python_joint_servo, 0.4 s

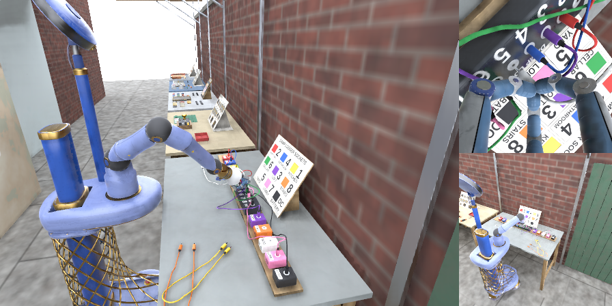R joints 48 54 47 112 -32 -10 -24, 654 9 939, 69 38 -61, 53 31 79, 0, tips 0 -8 130, 8 2 134, -8 2 134. Torso joints 577. Base. Camera 344 -1199 1618, 17 91 -38, 98 -19 -2
arm.servo_j([0.843, 0.935, 0.819, 1.947, -0.559, -0.175, -0.415])
arm.gripper.move(0.000)
arm.move_thumb(0.000, -0.008, 0.130)
arm.move_index(0.008, 0.002, 0.134)
arm.move_middle(-0.008, 0.002, 0.134)
torso.move(0.577)
base.move(0.000, 0.000, 0.000)

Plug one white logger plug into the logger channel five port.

arm.servo_j([0.829, 0.957, 0.798, 1.941, -0.562, -0.193, -0.423])
arm.gripper.move(0.005)
arm.move_thumb(0.000, 0.002, 0.123)
arm.move_index(-0.012, -0.007, 0.116)
arm.move_middle(0.012, -0.007, 0.116)
